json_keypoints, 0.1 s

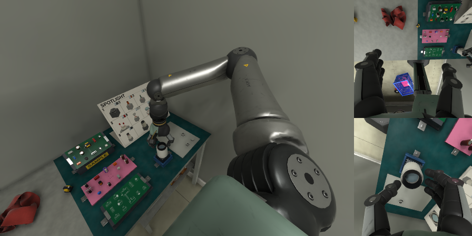R 474 -295 143, 2 2 -100, 83 56 3, 52, tips 0 -36 145, 23 33 147, 0 34 146, -23 33 147. L 564 176 503, 0 0 -100, 0 -100 0, 126, tips 0 76 145, 23 -74 147, 0 -74 147, -23 -74 147. Base. Head -44 41. Camera 116 -60 680, 54 -53 -65, -69 -72 0
{"right": {"points": [471.5, -297.1, 262.9, 444.8, -314.8, 141.8, 504.1, -274.5, 144.1], "thumb": [0.0, -35.7, 144.6], "index": [23.0, 33.4, 146.7], "middle": [0.0, 33.6, 146.3], "ring": [-23.0, 33.0, 146.5]}, "left": {"points": [564.5, 175.4, 622.7, 564.1, 102.6, 502.6, 564.2, 248.7, 502.9], "thumb": [0.0, 75.7, 144.9], "index": [23.0, -74.1, 146.5], "middle": [0.0, -74.1, 146.5], "ring": [-23.0, -74.1, 146.5]}, "base": [0.0, 0.0, 0.000], "head": [-0.768, 0.711]}

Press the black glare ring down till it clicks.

{"right": {"points": [471.7, -296.0, 268.5, 444.6, -314.1, 147.8, 502.9, -274.5, 149.3], "thumb": [0.0, -34.7, 144.5], "index": [23.0, 33.6, 146.7], "middle": [0.0, 34.1, 146.3], "ring": [-23.0, 32.7, 146.5]}, "left": {"points": [564.1, 175.7, 622.8, 563.8, 102.7, 502.7, 563.9, 248.8, 502.8]}}
